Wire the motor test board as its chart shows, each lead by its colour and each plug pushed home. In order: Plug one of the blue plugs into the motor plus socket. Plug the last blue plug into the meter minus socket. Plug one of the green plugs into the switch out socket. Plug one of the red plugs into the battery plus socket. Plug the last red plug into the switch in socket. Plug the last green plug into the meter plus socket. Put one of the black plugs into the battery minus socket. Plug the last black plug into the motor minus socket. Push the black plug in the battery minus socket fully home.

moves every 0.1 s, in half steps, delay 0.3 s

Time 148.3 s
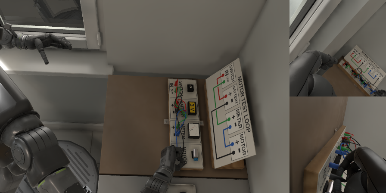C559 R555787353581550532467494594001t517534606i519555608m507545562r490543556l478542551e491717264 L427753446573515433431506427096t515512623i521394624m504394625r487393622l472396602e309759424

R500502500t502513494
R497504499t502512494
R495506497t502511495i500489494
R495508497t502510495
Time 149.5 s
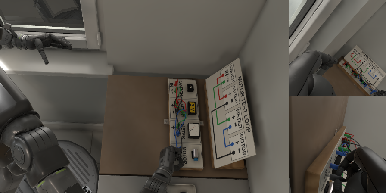C559 R555788353581550532467494594000t516535606i519556609m507545562r490543556l478542551e490718263 L427753446573515433431506427096t515512623i521394624m504394625r487393622l472396602e309759424

R501516497i505479484
R502518499m500500499r500501499l501500499
R499522498
R499528496
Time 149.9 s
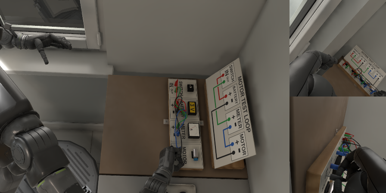C559 R554789352581550532467494594000t516535606i519556609m507545564r490542557l478542552e490718263 L427753446573515433431506427096t515512623i521394624m504394625r487393622l472396602e309759424

R501530496
R501530496
hold
R501526496
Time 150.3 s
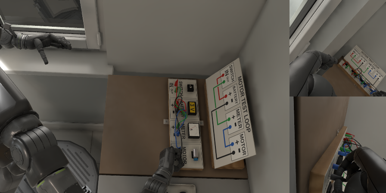C559 R555790352581549532467494594000t515536606i518556609m507545563r490543556l478542551e490720264 L427753446573515433431506427096t515512623i521394624m504394625r487393622l472396602e309759424

hold
hold
R499512498t505517491i504483489
R501500502t502506497i501494497
